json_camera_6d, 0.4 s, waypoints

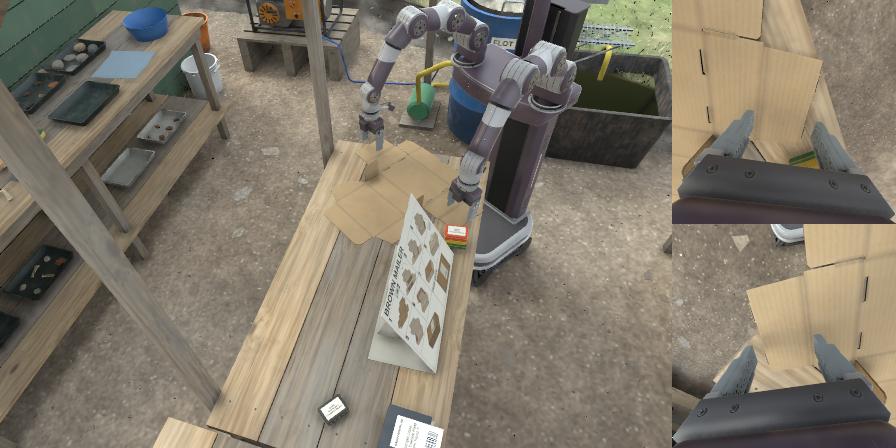R 144 -327 1894, 8 68 73, 60 55 -58, 80. L 430 -50 1630, 3 63 78, 60 61 -51, 80. Base. Camera 1288, -8 -64 -76
{"right": {"position": [0.144, -0.327, 1.894], "rotation": [0.798, -0.482, 0.362, 0.597, 0.550, -0.584], "gripper": 0.080}, "left": {"position": [0.430, -0.050, 1.630], "rotation": [0.797, -0.486, 0.358, 0.603, 0.610, -0.514], "gripper": 0.080}, "base": [0.000, 0.000, 0.000]}

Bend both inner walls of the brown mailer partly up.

{"right": {"position": [0.146, -0.319, 1.904], "rotation": [0.798, -0.481, 0.362, 0.596, 0.548, -0.586], "gripper": 0.080}, "left": {"position": [0.432, -0.042, 1.640], "rotation": [0.797, -0.487, 0.358, 0.603, 0.612, -0.511], "gripper": 0.080}, "base": [0.000, 0.000, 0.000]}
